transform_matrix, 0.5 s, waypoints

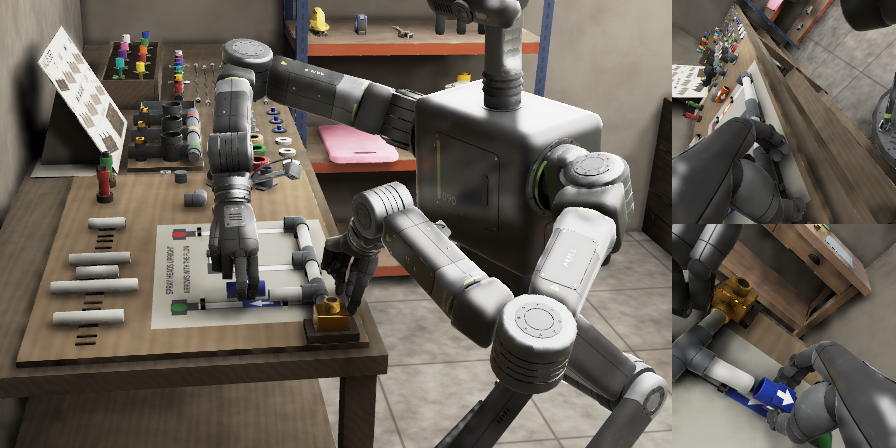R 448 -123 904, 0 0 -100, 44 90 0, 23, tips 15 26 124, 24 64 125, 7 65 125, -10 43 56, -22 42 51. L 313 -24 894, 19 -9 -98, 43 90 0, 52, tips 15 -13 124, 24 -80 126, 6 -80 125, -10 -40 66, -22 -39 59. Base. Camera 1094 1047 1571, -53 -76 -38, -82 57 2
right matrix: -0.899 0.438 -0.005 0.448 0.438 0.899 0.001 -0.123 0.005 -0.001 -1.000 0.904; gripper: 0.023; thumb: 0.015 0.026 0.124; index: 0.024 0.064 0.125; middle: 0.007 0.065 0.125; ring: -0.010 0.043 0.056; little: -0.022 0.042 0.051
left matrix: -0.881 0.432 0.192 0.313 0.422 0.902 -0.094 -0.024 -0.214 -0.001 -0.977 0.894; gripper: 0.052; thumb: 0.015 -0.013 0.124; index: 0.024 -0.080 0.126; middle: 0.006 -0.080 0.125; ring: -0.010 -0.040 0.066; little: -0.022 -0.039 0.059
base: 0.000 0.000 0.000

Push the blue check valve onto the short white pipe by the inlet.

right matrix: -0.899 0.438 0.003 0.446 0.438 0.899 0.000 -0.122 -0.003 0.001 -1.000 0.898; gripper: 0.008; thumb: 0.016 0.035 0.123; index: 0.023 0.060 0.125; middle: 0.006 0.061 0.124; ring: -0.011 0.043 0.056; little: -0.021 0.042 0.052
left matrix: -0.881 0.432 0.192 0.315 0.422 0.902 -0.094 -0.026 -0.214 -0.001 -0.977 0.894; thumb: 0.015 -0.013 0.125; index: 0.024 -0.081 0.126; ring: -0.010 -0.041 0.065
